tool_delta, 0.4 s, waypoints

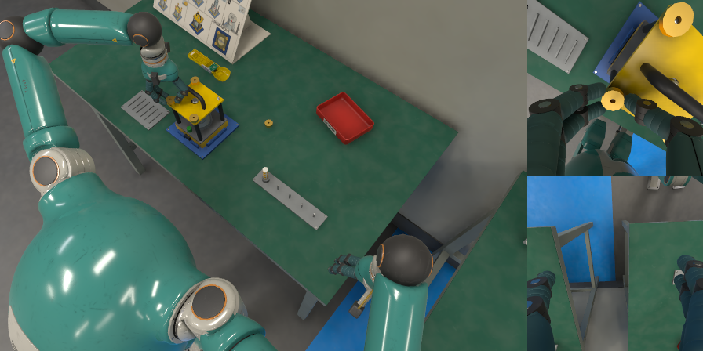R 184 764 138, 0 100 1, -76 -1 65, 126, tips 0 -75 146, 12 74 147, -12 74 147. L -272 815 656, 0 100 0, 99 0 -15, 18, tips 0 18 144, 12 -17 146, -12 -17 146. Base. Camera 968, -2 89 46, 100 2 0

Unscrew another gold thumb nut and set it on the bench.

R500500500i500500500 L499499501500500595501t500500500i500500500m500500500 B500500500
